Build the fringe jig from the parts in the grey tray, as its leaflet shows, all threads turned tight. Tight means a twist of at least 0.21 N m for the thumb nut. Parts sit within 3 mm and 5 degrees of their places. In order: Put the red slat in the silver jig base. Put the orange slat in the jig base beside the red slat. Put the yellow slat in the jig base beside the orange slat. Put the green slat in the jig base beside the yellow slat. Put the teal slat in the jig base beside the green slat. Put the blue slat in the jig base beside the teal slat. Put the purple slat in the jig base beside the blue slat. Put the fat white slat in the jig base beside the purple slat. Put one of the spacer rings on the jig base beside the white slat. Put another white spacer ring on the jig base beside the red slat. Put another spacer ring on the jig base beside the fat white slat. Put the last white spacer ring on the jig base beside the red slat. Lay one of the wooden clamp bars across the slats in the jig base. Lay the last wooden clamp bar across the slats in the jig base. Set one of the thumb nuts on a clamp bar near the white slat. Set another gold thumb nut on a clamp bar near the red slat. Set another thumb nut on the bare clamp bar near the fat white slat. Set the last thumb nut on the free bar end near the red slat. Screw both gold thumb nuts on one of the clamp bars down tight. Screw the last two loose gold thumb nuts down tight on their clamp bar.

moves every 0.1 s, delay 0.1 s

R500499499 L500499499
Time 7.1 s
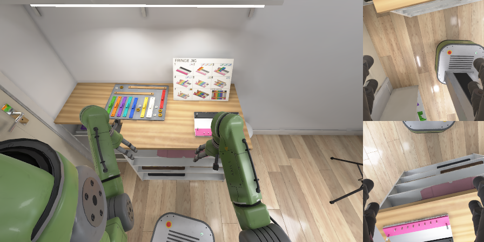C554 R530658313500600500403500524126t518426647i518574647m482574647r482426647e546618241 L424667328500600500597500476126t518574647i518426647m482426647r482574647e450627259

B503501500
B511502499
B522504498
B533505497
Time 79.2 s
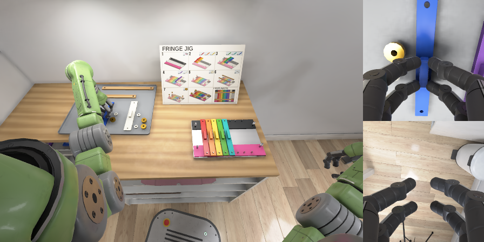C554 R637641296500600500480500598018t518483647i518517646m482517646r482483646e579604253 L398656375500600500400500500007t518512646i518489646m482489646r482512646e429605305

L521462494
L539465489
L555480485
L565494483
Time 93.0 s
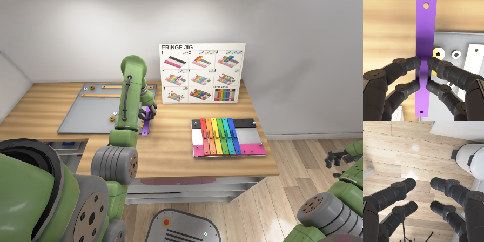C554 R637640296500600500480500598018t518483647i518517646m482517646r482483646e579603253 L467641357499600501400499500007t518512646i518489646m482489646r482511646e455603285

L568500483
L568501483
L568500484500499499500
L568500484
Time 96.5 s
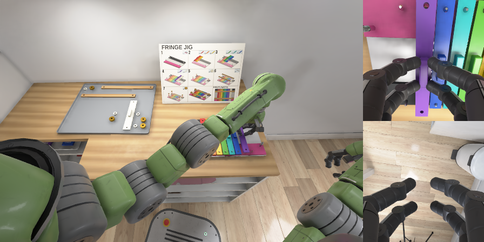C554 R637640296500600500480500598018t518483647i518517646m482517646r482483646e578603253 L564650343499600499400499497007t518512646i518489646m482489646r482512646e504591296

L498506499
L499503499
hold
hold
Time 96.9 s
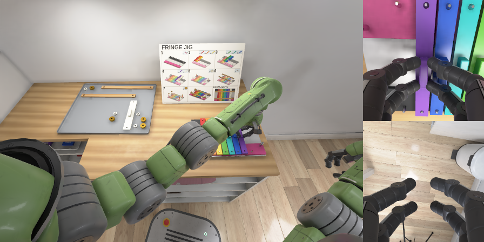C554 R637640296500600500480500598018t518483647i518517646m482517646r482483646e578603253 L564652343499600499400499497007t518512646i518489646m482489646r482511646e504592296

hold
Lt500494498i500508497m500508497r500492497
L498498499t500501500i500501500m500501500r500499500
L498497499i500499500m500499500r500501500e501503501
L499496499t500502500i500498500m500498500r500502500
L499494500m500498499r500502499
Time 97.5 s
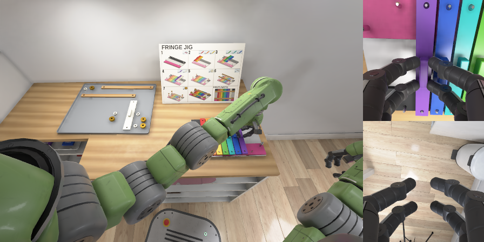C554 R637639296500600500480500598018t518483647i518517646m482517646r482483646e578602253 L564650343499600499400499497011t518514646i518487647m482487647r482513647e504593295

L499489500t500503500i500498500m500498500r500503500
L498484499t500502500i500497500m500497500r500503500e502494502
L496479499t500502500i500497500m500497500e501491502
L487480502i500497500r500502500e494494501
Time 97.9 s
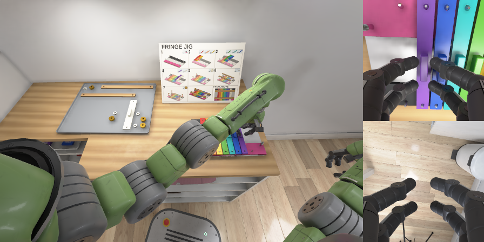C554 R637639296500600500480500598018t518483647i518517646m482517646r482483646e578602253 L564644343499600499400499497016t518516646i518484647m482484647r482516646e504590296

L473485506t500501500e485501500
L456493510
L443497513
L436500514
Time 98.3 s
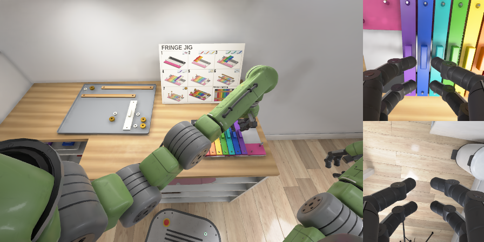C554 R637640296500600500480500598018t518483647i518517646m482517646r482483646e578603253 L548641347500600500400500497018t518517646i518483647m482483646r482517646e494594295

L435500515
L436500515
L437500515500501501500
L436500515
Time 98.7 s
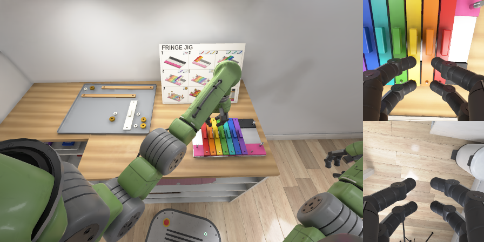C554 R637640296500600500480500598018t518483647i518517646m482517646r482483646e579603253 L523641354500600500400500498019t518517646i518483647m482483646r482517646e479598293

L436500515
L436500515
L436500515e476507502
Re501500501 L436499515500501500500e477508504
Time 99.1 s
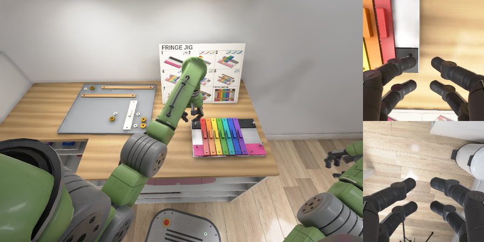C554 R637640296500600500480500598018t518483647i518517646m482517646r482483646e579603253 L500641359500600500400500498019t518517646i518483647m482483646r482517646e467600292

L436500515
L436499515
L437500515
L437500515500501501500
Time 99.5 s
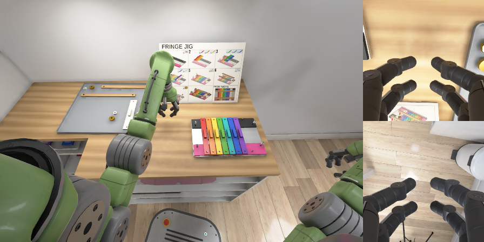C554 R637639296500600500480500598018t518483647i518517646m482517646r482483646e579602253 L474640366501600500400501499019t518517646i518483647m482483646r482517646e458601294

L437501515
L437503515e478497512
L439506514e478497511
L445509512
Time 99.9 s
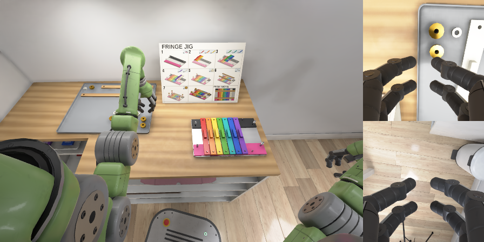C554 R637639296500600500480500598018t518483647i518517646m482517646r482483646e579603253 L445642373501600499400501500019t518517646i518483647m482483646r482517646e449600299

L453512510501501501500
L467509508
L480506505
L491503502
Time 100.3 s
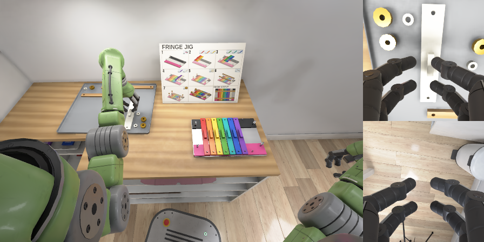C554 R637639296500600500480500598018t518483647i518517646m482517646r482483646e579603253 L431646376500600499400500501019t518517646i518483647m482483646r482517646e443602303

hold
hold
hold
hold
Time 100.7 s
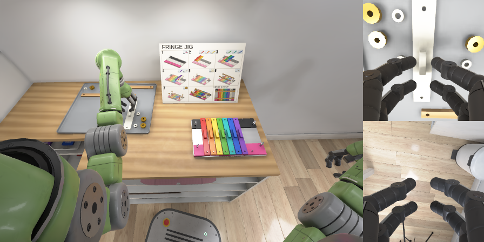C554 R637639296500600500480500598018t518483647i518517646m482517646r482483646e579603253 L429647377500600500400500501019t518517646i518483647m482483646r482517646e442603303

hold
L501499499
hold
hold
L500500499
